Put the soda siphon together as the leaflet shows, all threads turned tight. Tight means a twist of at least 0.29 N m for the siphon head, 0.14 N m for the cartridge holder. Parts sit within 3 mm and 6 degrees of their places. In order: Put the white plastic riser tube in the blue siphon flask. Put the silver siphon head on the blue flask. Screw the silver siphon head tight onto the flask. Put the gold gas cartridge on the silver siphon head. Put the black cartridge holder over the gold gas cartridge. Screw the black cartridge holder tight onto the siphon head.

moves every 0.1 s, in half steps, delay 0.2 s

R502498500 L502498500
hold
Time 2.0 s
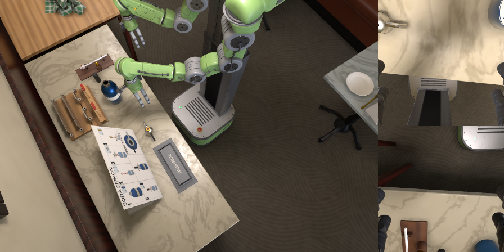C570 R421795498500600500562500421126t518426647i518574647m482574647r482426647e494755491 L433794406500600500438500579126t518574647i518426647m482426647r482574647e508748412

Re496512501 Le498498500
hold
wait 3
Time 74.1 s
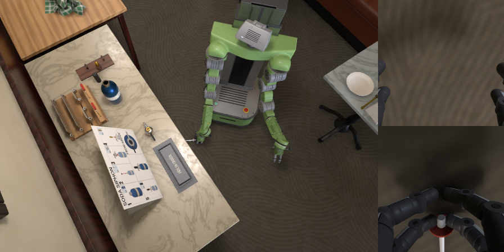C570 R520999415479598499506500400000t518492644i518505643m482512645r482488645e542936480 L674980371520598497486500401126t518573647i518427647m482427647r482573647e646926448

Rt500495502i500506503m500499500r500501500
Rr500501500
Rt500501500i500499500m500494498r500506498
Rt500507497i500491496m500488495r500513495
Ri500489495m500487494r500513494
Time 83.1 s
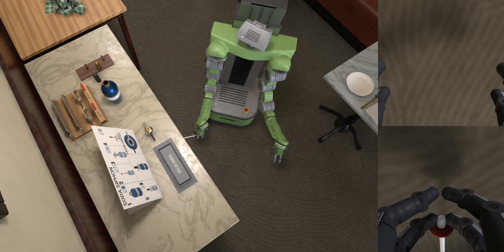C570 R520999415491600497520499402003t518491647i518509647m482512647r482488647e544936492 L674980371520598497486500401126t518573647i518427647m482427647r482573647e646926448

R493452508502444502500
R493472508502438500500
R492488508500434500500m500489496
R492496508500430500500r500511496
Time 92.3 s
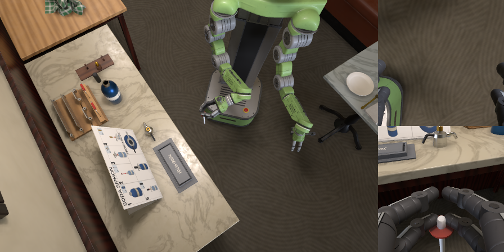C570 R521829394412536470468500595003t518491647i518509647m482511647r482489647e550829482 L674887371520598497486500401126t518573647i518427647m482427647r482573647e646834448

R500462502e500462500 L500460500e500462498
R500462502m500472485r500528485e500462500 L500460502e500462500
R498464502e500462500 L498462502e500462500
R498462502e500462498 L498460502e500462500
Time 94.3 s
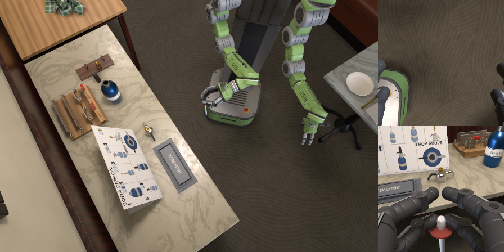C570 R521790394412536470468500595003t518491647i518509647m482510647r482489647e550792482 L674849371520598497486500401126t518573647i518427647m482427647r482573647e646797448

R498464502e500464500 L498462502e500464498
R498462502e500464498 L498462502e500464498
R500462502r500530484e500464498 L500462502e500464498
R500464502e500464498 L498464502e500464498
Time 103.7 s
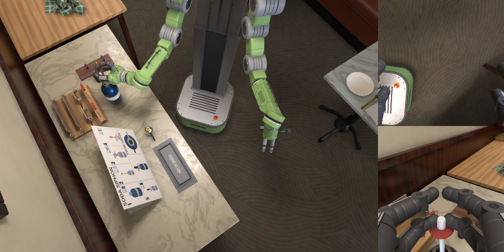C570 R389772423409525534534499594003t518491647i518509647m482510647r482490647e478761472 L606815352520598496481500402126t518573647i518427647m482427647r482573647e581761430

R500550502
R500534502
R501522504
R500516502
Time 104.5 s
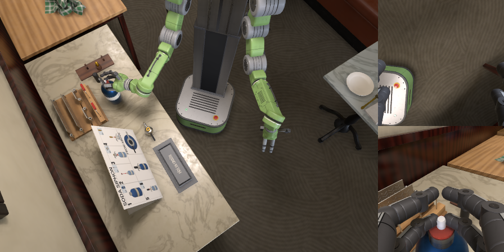C570 R389786423409525533534500594003t518491647i518509647m482510647r482490647e478763472 L606815352520598496481500402126t518573647i518427647m482427647r482573647e581761430

Rt500495500i500506500m500471481r500528482
Rt500489500i500511500m500478483r500522485
Ri500511500m500480484r500519485
Rt500493500m500483487r500518487
Rm500484489r500516489
Rm500486492r500514492
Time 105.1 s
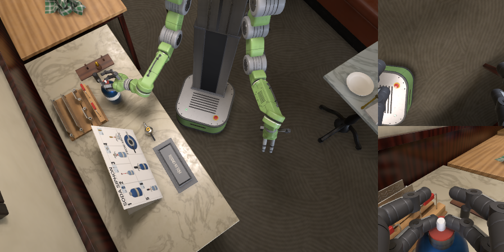C570 R389786423409525533534500594024t518480647i518520647m482510642r482489643e478763472 L606815352520598496481500402126t518573647i518427647m482427647r482573647e581761430

R506492501t500496500i500504500m500491494r500509494
R516480497i500504500m500494496r500506496
R530464489498500498500m500496498r500504498
R547450481495500495500m500499500r500501500
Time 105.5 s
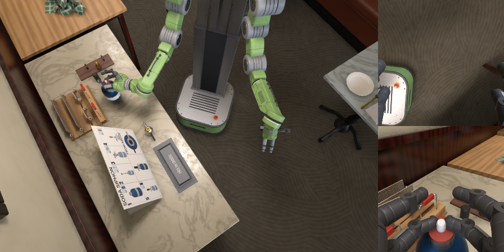C570 R390785422409525533534500594030t518477647i518522647m482511641r482489642e478763472 L606815352520598496481500402126t518573647i518427647m482427647r482573647e581761430

R560468464487504487500t500496500i500504500m500504501r500496501
R566506445471508472500t500491500i500509500m500513503r500487502
R567538432463510461500t500490500i500511500m500519503r500481503
R566550426459512456500m500519504r500481504
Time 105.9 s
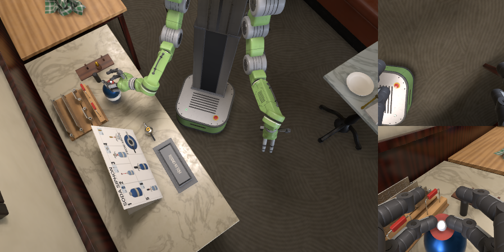C570 R402780414413538532537506593041t518471647i518528647m482516643r482484643e479760468 L606815352520598496481500402126t518573647i518427647m482427647r482573647e581761430

R566554426461516453500m500513503r500486503
R564552430461518453500m500507502
R564552430463520453500m500503500
R564554430465522452500
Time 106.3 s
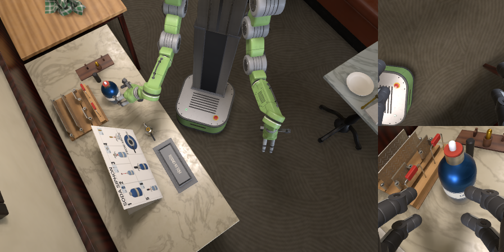C570 R415791400431567526548517586055t518465647i518536647m482534647r482466646e477758460 L606815351520598496481500402126t518573647i518427647m482427647r482573647e581761430

R562554429466522450500
R562554429468524450500
R561554431471526451500
R559554434473526451500
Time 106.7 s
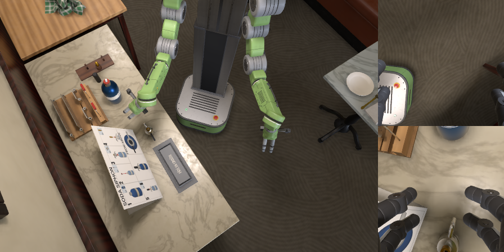C570 R431805382465593513570516570055t518465647i518536647m482536646r482464647e473756448 L606815352519598496481500402126t518573647i518427647m482427647r482573647e581761430

R551546442478522456500
R538534457484516467500
R523520476489510480500
R508508492
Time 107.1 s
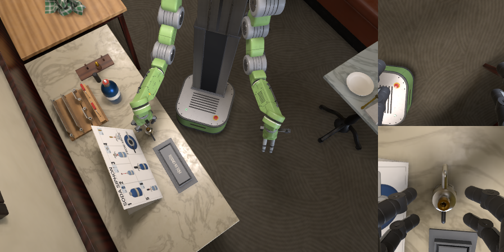C570 R442814370494600503582503557055t518465647i518536647m482536646r482464647e470756442 L606815351520598496481500402126t518573647i518427647m482427647r482573647e581761430

R500500500497502497500
hold
hold
hold
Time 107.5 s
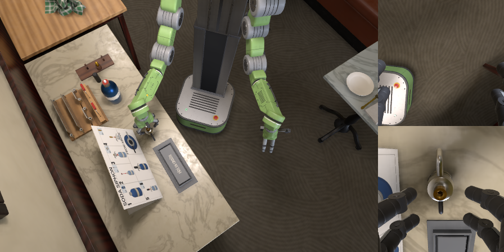C570 R445816368500600500584500554055t518465647i518536647m482536646r482464647e469756441 L606815352519598496481500402126t518573647i518427647m482427647r482573647e581761430

R498518502t500502500i500497500m500498500r500503500
R497538503498498500500t500507499i500491499m500491499r500509499
R497550505t500502500i500497500m500497500r500503500
R499552504t500499500i500501500m500501500r500499500
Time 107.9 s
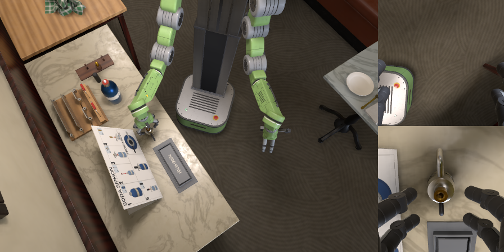C570 R444819368500600500584500555053t518466647i518535647m482535646r482465647e469756441 L606815351519598496481500402126t518573647i518427647m482427647r482573647e581761430

R500550502
R500546502
R500536502
R500524502
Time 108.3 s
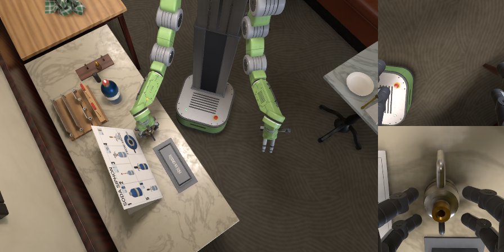C570 R444830368500600500583500555051t518466647i518533646m482533646r482467646e469757441 L606815351520598496481500402126t518573647i518427647m482427647r482573647e581761430

R498512502
hold
hold
Rt500503500i500497500m500498500r500503500
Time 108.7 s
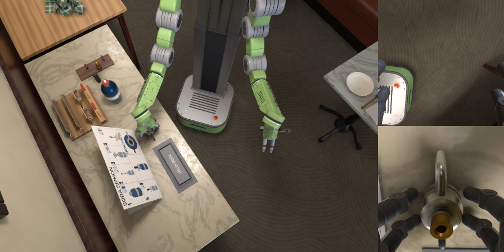C570 R444834368500600499583500555052t518466647i518534646m482534646r482466646e468758440 L606815351519598496481500402126t518573647i518427647m482427647r482573647e581761430

Rt500508500i500492500m500492500r500508500
Rt500512500i500488500m500489500r500512500
Rt500504500i500493500m500492500r500507500
Rt500508498i500488497m500488498r500512497
Rt500518493i500474490m500474490r500526489
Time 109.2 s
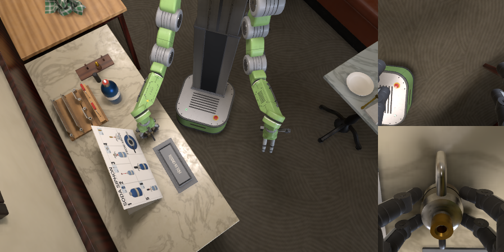C570 R444834368500600499583500555034t518475647i518526647m482527646r482474647e468758440 L606815351519598496481500402126t518573647i518427647m482427647r482573647e581761430

R500500502t500523490i500469486m500468486r500533485
R500498502
Rt499519492m500471488r500530487
Ri500471487m500472488
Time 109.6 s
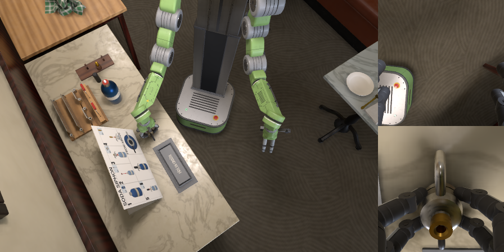C570 R444835368500600499583500555028t519478645i518523646m482523646r482477645e468758440 L606815351520598496481500402126t518573647i518427647m482427647r482573647e581761430

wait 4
R500496502
hold
hold
hold
R500480502
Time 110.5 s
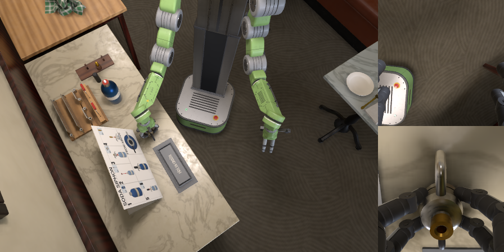C570 R444834368500600499583500555028t519478645i518523646m482523646r482477645e469758440 L606815351520598496481500402126t518573647i518427647m482427647r482573647e581761430

R503460503
R520438508500494500500t499520492i500469485m500469486r500532486
R543424517500490500500
R569422526500484500500t499523490i500465482m500465483r500535483
R591428533502478500500t499526488i500461479m500462480r500539480
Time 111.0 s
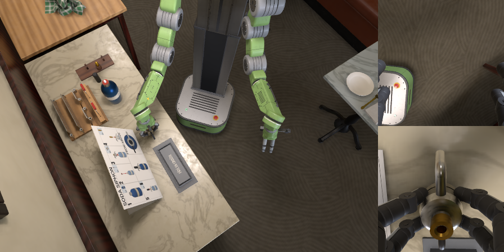C570 R446827368500600499583501556028t519479645i518523646m482523646r482477645e470758442 L606815351520598496481500402126t518573647i518427647m482427647r482573647e581761430

R600432535502476500500t499527487i500460477m500460478r500541478
R600434533502476500500
R598436534502476500500t499526488i500460478m500461479r500540479
R593438533502476500500
